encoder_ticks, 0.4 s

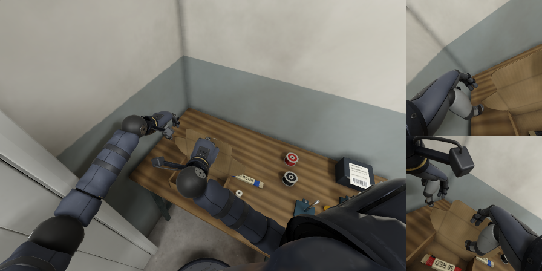R joints 1 9 -36 125 -48 -95 69, 456 -169 269, 38 -14 -92, 65 -66 37, 44, tips 15 17 124, 24 76 125, 7 76 125, -10 40 66, -22 39 60. L joints 46 1 -50 68 38 -48 3, 625 -120 243, 10 -24 -96, -72 65 -24, 44, tips 15 -17 124, 23 -76 125, 6 -76 125, -10 -40 66, -22 -39 59. Torso joints 896. Base. Head -24 50. Camera 120 -31 803, 59 -26 -77, -41 -91 0
2063,2150,1634,3467,1500,961,2830,44,15,17,124,24,76,125,7,76,125,-10,40,66,-22,39,60,2566,2061,1484,2818,2485,1505,2080,44,15,-17,124,23,-76,125,6,-76,125,-10,-40,66,-22,-39,59,896,0,0,2048,1774,2616

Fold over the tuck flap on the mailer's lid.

1980,2254,1814,3636,1674,1020,2873,43,15,17,124,24,75,125,7,75,125,-10,40,66,-21,39,60,2566,2061,1483,2820,2483,1503,2082,44,15,-17,124,23,-76,125,6,-76,125,-10,-40,66,-22,-39,59,895,0,0,2048,1775,2616
